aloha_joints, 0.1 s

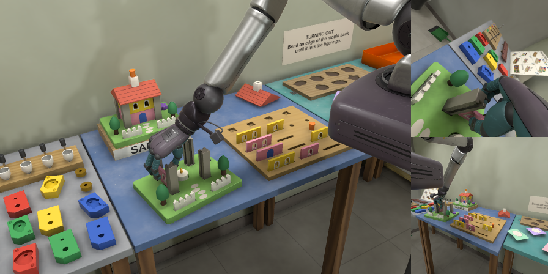R joints 8 80 40 92 -2 -8 -88, 530 287 54, 25 1 -97, 19 98 7, 24, tips 15 27 124, 24 66 125, 6 66 125, -10 40 66, -21 39 62. Torso joints 860. Base. Camera -181 748 671, 64 -56 -52, -67 -74 -4
[0.140, 1.404, 0.694, 1.599, -0.039, -0.138, -1.533, 0.25, 0.015, 0.027, 0.124, 0.024, 0.066, 0.125, 0.006, 0.066, 0.125, -0.010, 0.040, 0.066, -0.021, 0.039, 0.062, 0.860, 0.000, 0.000, 0.000]

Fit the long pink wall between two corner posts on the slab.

[0.136, 1.319, 0.693, 1.644, -0.009, -0.119, -1.505, 0.25, 0.015, 0.027, 0.124, 0.024, 0.067, 0.125, 0.006, 0.066, 0.125, -0.010, 0.040, 0.066, -0.020, 0.039, 0.061, 0.860, 0.000, 0.000, 0.000]
